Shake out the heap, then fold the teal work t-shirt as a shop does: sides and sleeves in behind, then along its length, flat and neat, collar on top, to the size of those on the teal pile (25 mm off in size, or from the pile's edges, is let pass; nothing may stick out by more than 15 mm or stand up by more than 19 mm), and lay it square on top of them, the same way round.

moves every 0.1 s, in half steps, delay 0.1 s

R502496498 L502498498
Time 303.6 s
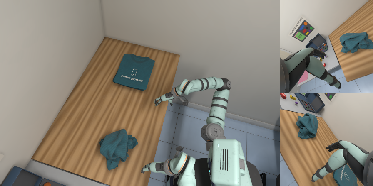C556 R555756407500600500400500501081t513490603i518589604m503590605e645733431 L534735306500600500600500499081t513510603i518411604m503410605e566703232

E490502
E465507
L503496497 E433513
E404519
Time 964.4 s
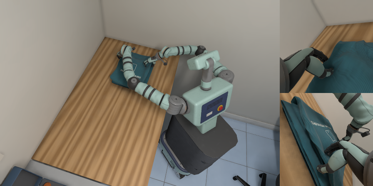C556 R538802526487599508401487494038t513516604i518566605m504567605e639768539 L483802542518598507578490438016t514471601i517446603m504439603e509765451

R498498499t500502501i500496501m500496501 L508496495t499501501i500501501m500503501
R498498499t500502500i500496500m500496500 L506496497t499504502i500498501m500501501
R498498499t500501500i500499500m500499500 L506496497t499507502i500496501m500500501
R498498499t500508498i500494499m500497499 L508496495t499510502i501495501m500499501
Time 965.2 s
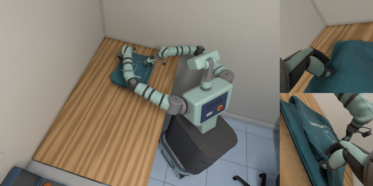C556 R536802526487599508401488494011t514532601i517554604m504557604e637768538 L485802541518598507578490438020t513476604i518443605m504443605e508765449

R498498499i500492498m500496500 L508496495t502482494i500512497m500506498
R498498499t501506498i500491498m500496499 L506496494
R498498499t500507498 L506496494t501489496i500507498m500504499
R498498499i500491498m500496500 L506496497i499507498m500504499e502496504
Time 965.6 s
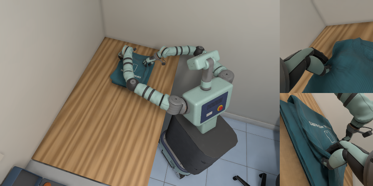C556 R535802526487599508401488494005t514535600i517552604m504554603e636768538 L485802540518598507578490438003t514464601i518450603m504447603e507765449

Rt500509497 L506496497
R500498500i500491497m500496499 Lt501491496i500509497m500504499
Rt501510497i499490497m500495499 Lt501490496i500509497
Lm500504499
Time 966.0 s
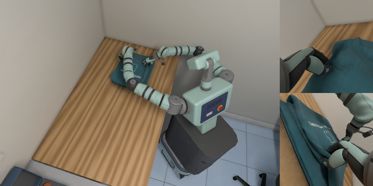C556 R535802526487599508401488494003t514535601i518551604m504552604e635768537 L486801540518598507578490438002t514464601i518450604m504448604e507764448

Rt501511496i499489496
Rm500495498 Li499510497
Rt501512495i500488496 Lt501489496m500504499
R503498499
Rm500495498 Lm500505498
L504496498t501488495i500511496
Rm500494498
Lm500505498
hold
Rt501513495
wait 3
Ri499487495
L503498499
hold
hold
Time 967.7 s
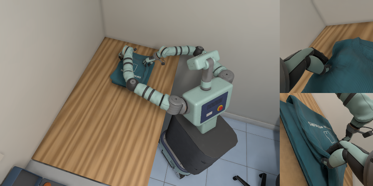C556 R535801526487599508401488494003t514535602i517550605m503550605e635768537 L486801540518598507578490438002t514464602i517450604m503449604e507764448

R506492501 L502492501
R509488501 L501486503
R509486501 L501484503
R509484501 L501486503
R510488503 L501488505
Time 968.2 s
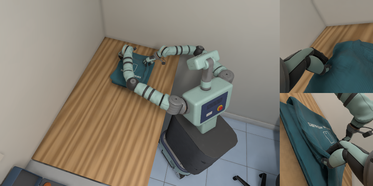C556 R536800526487599508401488494002t514535602i516550605m503550605e637766538 L485799541519598507578490438002t514464602i517450604m503449604e508763449

R512492507 L504492509
R513496510 L505494512
R512496512 L505494512
R512496512 L505494512
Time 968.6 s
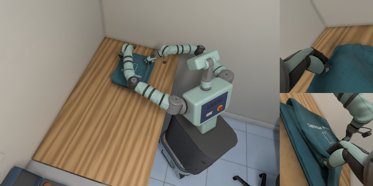C556 R537799527487599508401488494002t514535602i516550605m503550605e638766539 L485799543519598507578490438002t514464602i517450604m503449604e509763452

R510496511 L503496511
hold
R504496500 L504496500
hold
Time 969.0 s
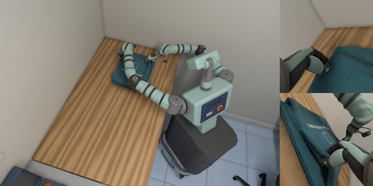C556 R539798530487599508401488494002t514535602i516550605m503550605e640767540 L485798545519598507578490438002t514464602i517450604m503450604e511763454

hold
hold
R506496506 L505496503
R507496509 L507496509
R508498510 L507496511
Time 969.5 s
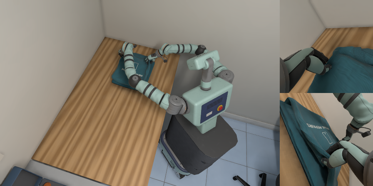C556 R539798531487599508401488494002t514535602i516550605m503550605e640767540 L486798547519598507578490438002t514464602i517450604m503450604e512763456

R508498510 L507496511
R507496509 L506496510
R507496509 L506496510
hold
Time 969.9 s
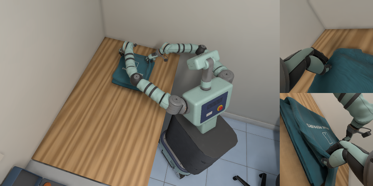C556 R540798533487599508401488494002t514535602i516550605m503550605e641767541 L486798549519598507578490438002t514464602i517450604m503450604e514763459

hold
hold
hold
R504498505 L506498506
R506500510 L509500512
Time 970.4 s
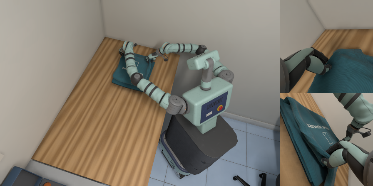C556 R540798534487599508401488494002t514535602i516550605m503550605e641767541 L487798550519598507578490438002t514464602i517450604m503450604e515763460

R508500514 L508500514
R507500511 L509500512
R507502509 L507500509
R506504506 L505504503
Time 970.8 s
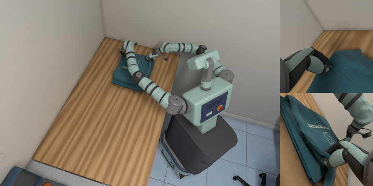C556 R541799536487599508401488494002t514535602i516550605m503550605e642768541 L487799554519598507578490438002t514464602i517450604m503450604e518763464

R505506503 L504506500
R503506502 L504504500
L504500500
L505498499
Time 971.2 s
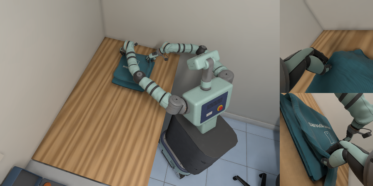C556 R541801537487599508401488494002t514535602i516550605m503550605e643769541 L488801554519598507578490438002t514464602i517450604m503450604e519764465

Rt501508497i501490497m501496498 Lt500492497i500508497m500503499
Rt500498501i501497499m501500500 Lt499503501i500501500m500499501
R504498500501500498500t499490502i501503500m500503500 L501498498502500501500t499511502i500497501m500497501
R507498500502500497500 L500496500504500500500t499511502i500496501
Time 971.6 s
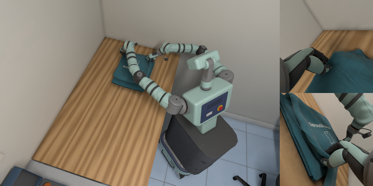C556 R541801537488599508401488494007t514532603i518551605m504551605e643769541 L488801554518598507578490438006t513468603i518449605m503448605e519764465

R508498498502500497500t498488501i500506500m499506500 L500496500t499513501i500493500m500495500
R508496498502500497500t499494500i500504500 L500496500503500502500t500507501i500497500m500498500
R508496498503500495500t500494500i500507500m500506500 L500496500t500506500i500495500m500495500
R508498498t500498500m500503500 L499496497503498502500t500502500i500498500m500497500
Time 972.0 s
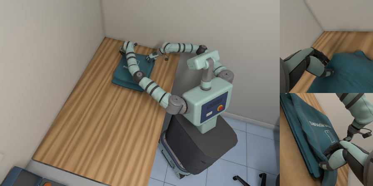C556 R543801537491599510401491493023t512522604i518557605m503557605e643768541 L487801555518598510578492438022t513479605i518444605m503444605e518764464

R508498498502500497500t500496500i500507500m500504500 L501496498503500502500t500503500i500495500m500495500
R507496500502502497500i500506500 L500496500503500502500t500501500i500498500m500498500
R505496499502500497500t500495500i500507500m500504500 L498496499504500500500t500504500i500495500m500495500
R506498497502500497500 L498498499504500500500t500502500i500498500m500498500
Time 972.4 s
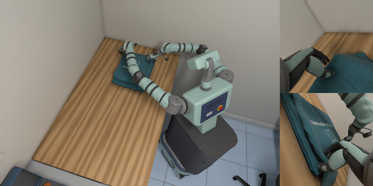C556 R544801537493599512400494494033t512518604i518565605m503561605e643767541 L486801556517598513578495438029t512481605i518439605m503440605e518765464

R508498498503500495500t500495500i499506499m500504500 L500496500503500502500t500505500i500495500m500495500
R507496500i499504500 L500496500503500502500t500502500i500498500m500498500
R507496500502500497500t500496500i500505500m501505500 L500496500503500502500t501506500i500495500m500495500
R508496498502500497500m501504500 L501496498503500502500
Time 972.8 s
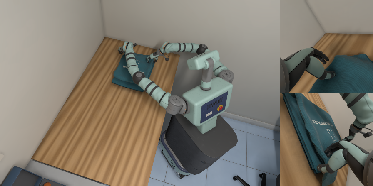C556 R545801537496599513400497494042t512513604i517570605m503566605e643765541 L485801557516598515578497438038t512486605i518435605m503435605e518765464

Rm501504500 L502496497
Ri500500501m500501500 Lt500501500
R501498498i500499500m500499500
Ri500498500
Ri500497500
hold
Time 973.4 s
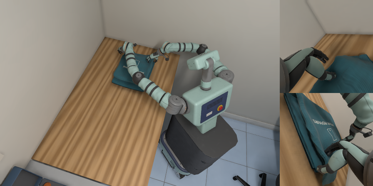C556 R545801537497599514400498494044t512511604i517569605m504568605e643765541 L485801557515598516578498438044t513489605i518433605m503433605e517765463

Ri500497500
L505496496
Ri501497500
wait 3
R503486499i500499500 L505484496
R504472498 L503472495
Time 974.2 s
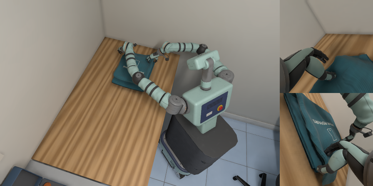C556 R545801537497599514400498494043t512511604i518567605m504568605e643765541 L485801557515598516578498438044t513489605i518433605m503433605e517765463

R504466498 L503468495
R504468498t501498500i500502500m500502500 L505468496t500502500i500498500m501498500
R506470490499490497500 L511468493497510505500
R510470483499482497500t500497500i499503500m500502500 L520470486494522510500t500502500i500498500m500498500
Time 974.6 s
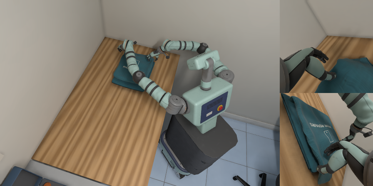C556 R546794537497599514400498492045t513511604i518567605m504569605e642762541 L485794556515598516578498437045t513490605i518432605m503432605e518762463

R509470480499478497500i499503500m500502500 L522472483493526512500t500502500i500498500m500498500
R510472478500478496500t500498500 L520472482490526513500t500502500i500498500m500498500
R510472478498478496500t500497500i500503500m500503500 L521470484491526511500t500503500i500497500m500497500
R512472479498478496500 L523470485491526511500
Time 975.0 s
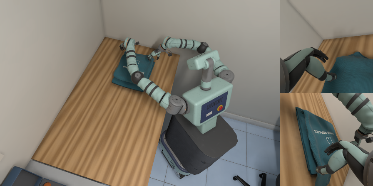C556 R547789532498599513403501476050t513508604i517571605m504571605e642760540 L488789553508599507564500423050t513492605i518429605m504429605e515760460

R512472479498478496500t500496500i500503500m500503500 L523472485491526511500t500503500i500497500m500497500
R509474480498478496500 L520472486491524511500e504486500
R505482487499486497500t500498500 L513482489496514507500t500502500e503488502
L506492494499504502500
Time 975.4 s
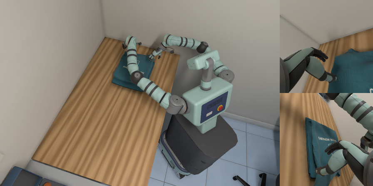C556 R549783528499599511408503460057t512505604i517574605m504574605e640757539 L492783550500600500548500412056t513495605i518426605m504426605e514756458

hold
hold
hold
hold
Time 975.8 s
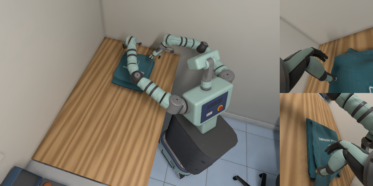C556 R549783528499599511408504460057t512504604i517574605m504574605e640757539 L492783550500600500548500412057t513495605i518426605m504426605e514756458

B500501505
B499502518
B498503535
B497505549
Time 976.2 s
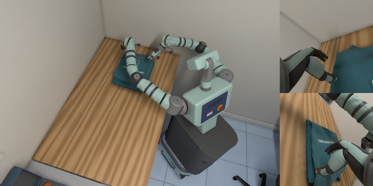C556 R543783523498599511411503455057t512504604i517574605m504574605e633757538 L484783541500600500553500415057t513495605i518426605m504426605e511756450

B497506557
R501496496 B497506558
B497505551
L507496501 B498504538
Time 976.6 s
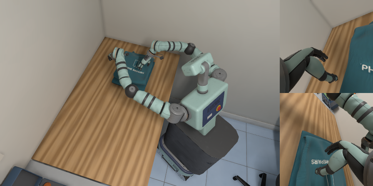C556 R524783501497599511420504440057t512504604i517574605m504574605e610757532 L463783509500600500567500425057t513495605i518426605m504426605e506756425

B499502521
hold
hold
hold
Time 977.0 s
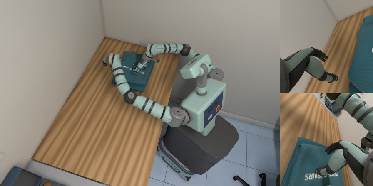C556 R521783496496599510422504438057t512504604i517574605m504574605e606757531 L460783503500600500569500428057t513495605i518426605m504426605e505756419

hold
L504496496500502500500i500499500m500499500
R507498493500492500500i500501500m500501500 L511496497500516503500t500501500
R511498489500486503500t500499500i500502500m500502500 L518498502499530507500i500499500m500498500
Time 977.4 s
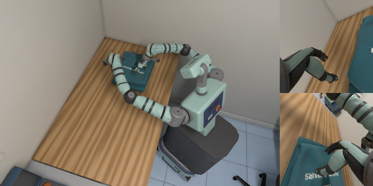C556 R521783496496599510424504436057t512504604i517574605m504574605e606758531 L460783503499600500565501424057t513496605i518426605m504426605e505757418

R511498486500484503500 L521500502499534507500t500501500i500499500m500499500
R513498485500482503500t500498500 L521498499497534506500t500502500i500499500m500499500
R511498483499482501500 L520498497497534506500i500499500m500499500
R510498485499482501500i500501500m500501500 L521498499500536506500i500498500
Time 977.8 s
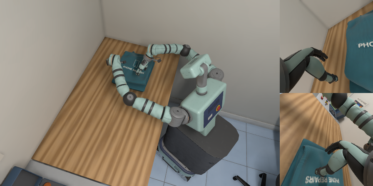C556 R523784493493599510431502427060t512503604i517576605m504576605e606759531 L463784503494600499546502411060t513497605i518425605m504425605e504758417

R511498486500482503500 L521498502500536506500i500499500m500499500
R513498485500484503500t500499500i500502500m500502500 L520498500497536506500t500501500i500499500m500498500
R513498485499484501500i500501500 L521498499497536506500i500499500m500499500
R511498486500482500500t500498500i500501500 L521498499499534507500t500502500m500498500
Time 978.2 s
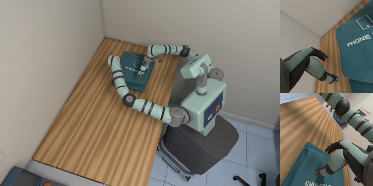C556 R524784490490599508441501419062t512502604i518577605m504577605e605761531 L467784503490599500520502402062t513498605i518423605m503423605e503761415

R510498485500482500500i500501500 L520498500499534507500i500499500m500499500
R510498485500482503500m500501500 L520498500497536506500i500499500m500499500
R511498486500484503500i500501500 L521498499497536506500t500501500i500499500m500499500
R513498487499484501500 L520496500499532504500
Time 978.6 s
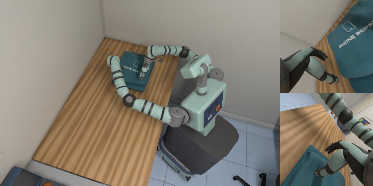C556 R526784486488599507454500411065t512501604i518578605m504578605e604763530 L471784503484599502489501401065t513500605i518422605m503422605e503763416

R509498492499490501500 L514496500500518503500
R504498496 L507496499500506503500
hold
hold
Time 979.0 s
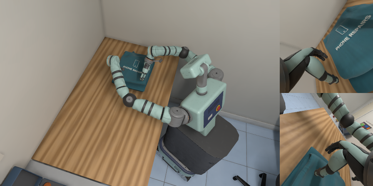C556 R527784485487599506458500409065t512501604i518578605m504578605e604764530 L473784503483598504480500402066t513500605i518422605m503421605e503763417

R504500501500514497500 L504500501503484497500
R506504503500528497500t500501500i500499500m500499500 L503504503504470496500t500496500i500503500m500502500
R507504501500534497500t500505500i500498500m500498500 L501504504506466494500t500499500i500501500
R506504503500536497500t500502500 L501504504506466494500t500496500i500503500
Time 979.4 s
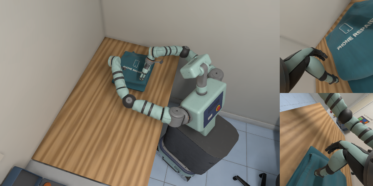C556 R528785485490599507443501418063t512502604i518577605m504578605e606763532 L472785504485599503498503400063t513498605i518424605m503423605e503764415

R504504501499534499500t500505500i500497500m500498500 L503504503506466494500t500489500i500508500m500504500e497496497
R504504501497534497500t500501500i500498500 L503504503506466494500t500499500i500501500m500501500
R506504503499534496500 L501504504504466496500t500495500i500504500m500504500
R506504503500534497500 L501504504504466496500t500503500i500498500m500501500
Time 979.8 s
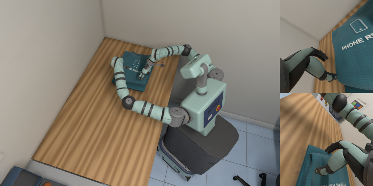C556 R528787486495600508423502436058t513505604i517575605m504576605e609760534 L472787505488599504525506403055t513493605i518427605m504425605e502763412

R507504501500534497500i500499500m500498500 L503502503506466494500m500501500
R507504501499534496500t500501500i500498500 L503504503506468494500t500501500i500499500
R506504503499532496500t500505500i500497500 L503504503506468494500m500501500
R504504501499532499500t500502500i500498500m500498500 L501504504504466496500i500502500m500502500
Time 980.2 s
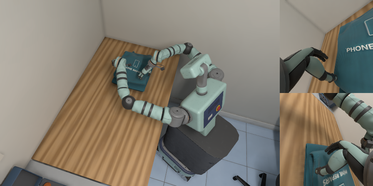C556 R529789486500600508410504458055t513506604i517573605m504574605e610756534 L472789506492600505549509413055t513494605i518427605m504426605e502762412

R504504501500534497500t500506500i500497500m500498500 L501502504504466496500t500498500m500501500
R507504501500534497500t500499500i500499500m500498500 L504504504506466494500t500492500i500506500m500503500
R507504501500534497500t500499500 L503504503506466494500t500501500i500501500m500501500
R504504501499534496500t500499500i500499500m500498500 L501504504504466496500t500495500i500504500m500503500
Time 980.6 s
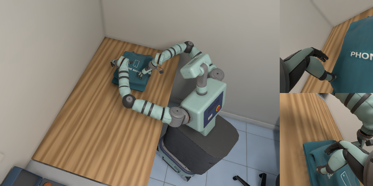C556 R530791487504600507402506483051t513508604i517571605m504572605e610751533 L472791507494600507570509429048t513490605i518431605m504429605e503762415

R504504501499534496500 L501502504504466496500t500501500i500499500
R506504503499532499500 L503504503504468496500
R504510501500520500500 L504512501503480497500i500499500
R504518499 L503518500
